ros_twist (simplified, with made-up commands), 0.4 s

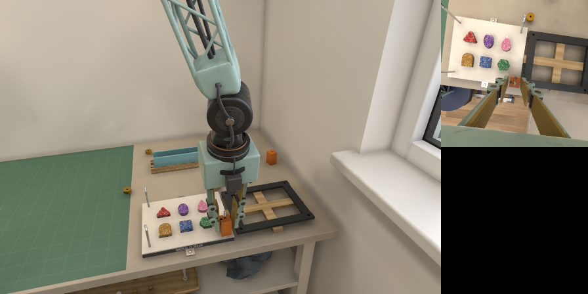R 700 -197 867, 10 14 -99, 81 -58 0, 37. Base. Camera 263 -578 1404, 65 58 -48, 66 -75 -3

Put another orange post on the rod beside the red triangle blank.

twist: {linear: {x: 0.000, y: 0.000, z: 0.017}, angular: {x: 0.00, y: 0.00, z: 0.00}}
gripper: {position: 0.035}
cmd_vel: {linear: {x: 0.000, y: 0.000}, angular: {z: 0.000}}
